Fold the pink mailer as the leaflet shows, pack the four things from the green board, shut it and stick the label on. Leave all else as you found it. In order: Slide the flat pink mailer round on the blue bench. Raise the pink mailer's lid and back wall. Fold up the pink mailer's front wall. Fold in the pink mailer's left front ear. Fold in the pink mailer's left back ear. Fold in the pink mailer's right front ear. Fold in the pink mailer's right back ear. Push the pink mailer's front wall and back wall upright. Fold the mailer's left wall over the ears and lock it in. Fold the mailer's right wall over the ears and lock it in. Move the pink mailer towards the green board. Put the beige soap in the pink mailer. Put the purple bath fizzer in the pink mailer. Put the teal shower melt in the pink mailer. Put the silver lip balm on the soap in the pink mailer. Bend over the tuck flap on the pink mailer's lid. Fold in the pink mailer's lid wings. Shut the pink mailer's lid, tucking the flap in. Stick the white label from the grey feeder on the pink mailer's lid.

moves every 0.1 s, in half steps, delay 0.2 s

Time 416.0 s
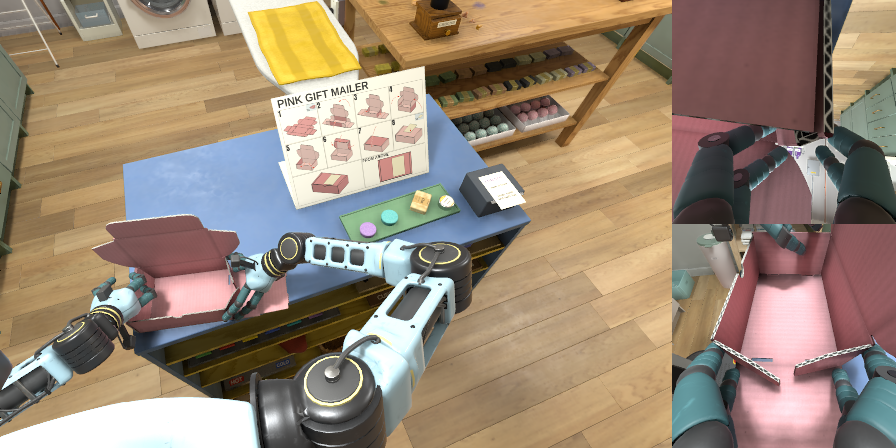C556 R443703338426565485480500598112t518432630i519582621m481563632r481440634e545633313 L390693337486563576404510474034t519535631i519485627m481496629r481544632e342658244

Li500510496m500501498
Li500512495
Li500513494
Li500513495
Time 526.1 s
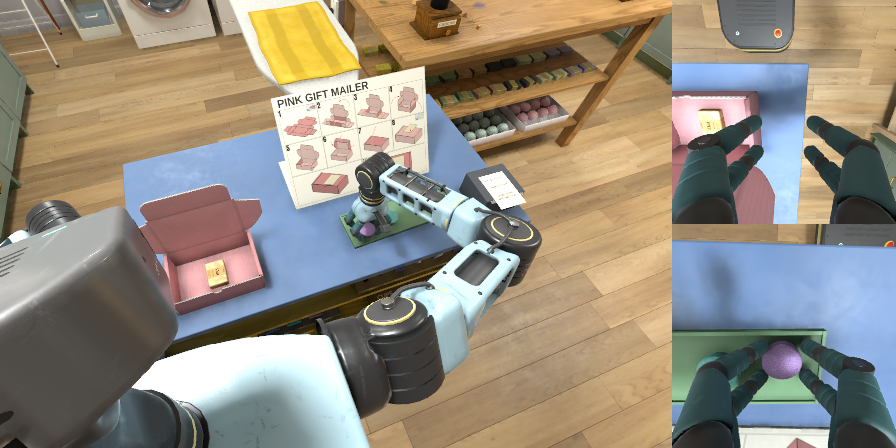C556 R525703382500600500408500462031t519477631i519524631m481524631r481475631e570629323 L398675326500600500406500465046t519531631i519469631m481469631r481531631e353636266

Ri500495500m500495500
Ri500495500m500495500
Ri500495500m500501500
Ri500495500
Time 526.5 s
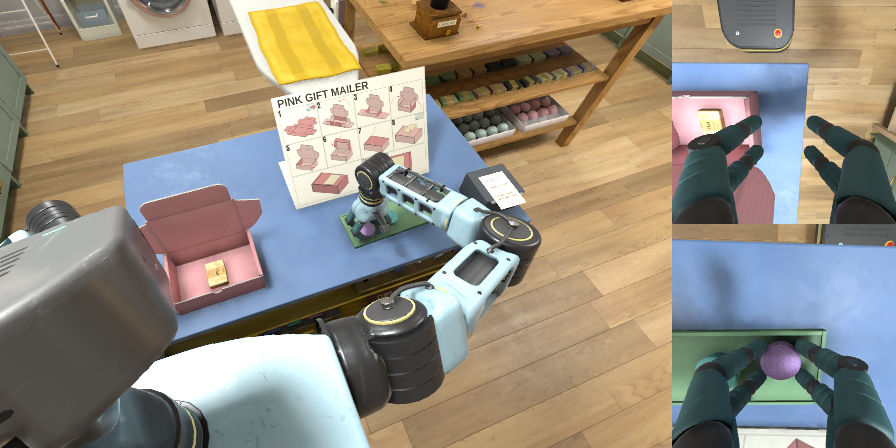C556 R525703382500600500408500462029t519474631i519519631m481520631r481472631e570629323 L398675326500600500406500465046t519531631i519469631m481469631r481531631e353636266

R501496497t500502500i500497499m500496499r500504500
R499474498t500506499i500492497m500490497r500510498
R496450495500498500500t500508498i500490496m500487496r500512497
R479432488500488500500m500490497
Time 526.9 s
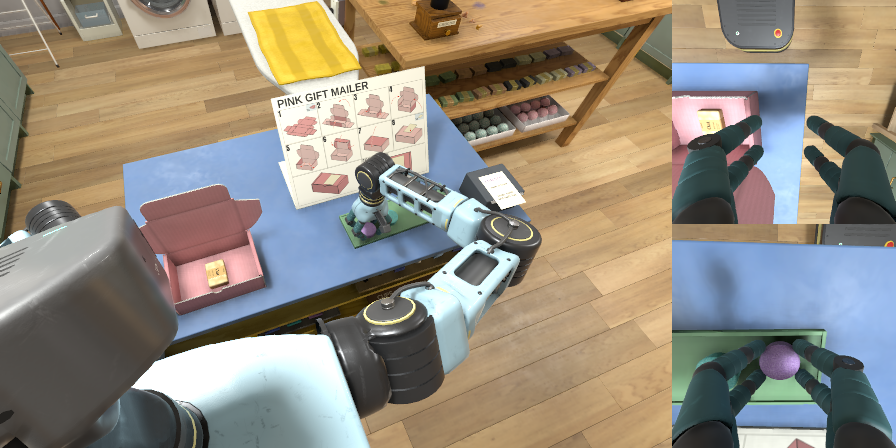C556 R525703382500600500408500462027t519474631i519517632m481519631r481472631e570629323 L398675326500600500406500465046t519531631i519469631m481469631r481531631e353636266

R458430474500476500500
R425444457500456500500i500490496m500489497r500511498
R398462441500440500500t500507498i500488495m500488496r500512497
R380476430500430500500t500508498i500487494m500486495r500514496
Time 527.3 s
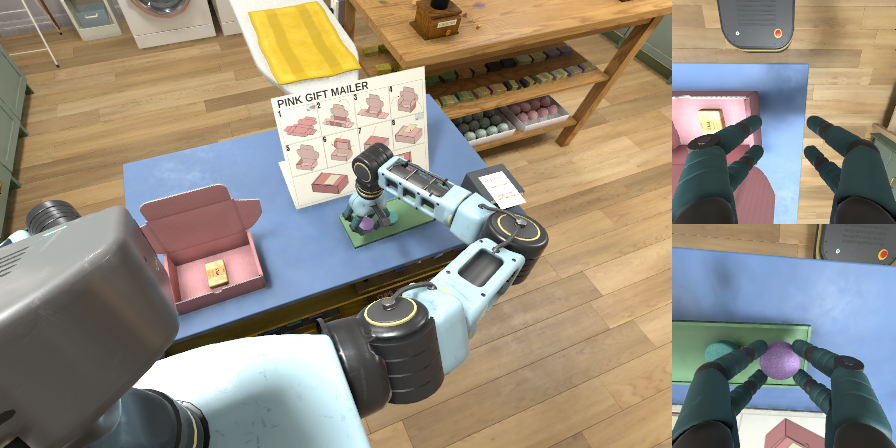C556 R520693379500600500412500453024t519476631i519516631m481517631r481474631e571626323 L398675326500600500406500465046t519531631i519469631m481469631r481531631e353636266

R373484426500426500500i500487495r500515496
R370484425500424500500
R370484425500424500500
R369484427498422501500
